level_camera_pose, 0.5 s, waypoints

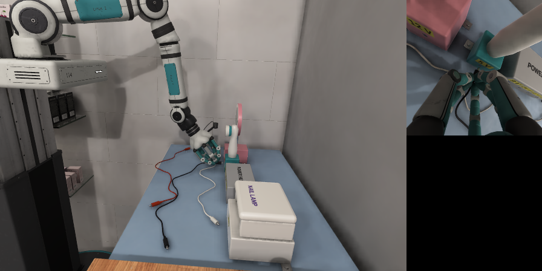R 67 424 925, 61 78 -10, -39 19 -90, 8, tips 0 -12 145, 10 -4 144, 6 8 145, -6 11 146, -11 -5 145. Base. Camera 467, 1 32 95, 100 -4 0
R517606481561578490461519410008t500500500i500500500m500500500r500500500l500500500 B500500500

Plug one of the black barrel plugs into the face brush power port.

R519606481561578490462519410000t500503498i496502498m497496497r502493496l506504497
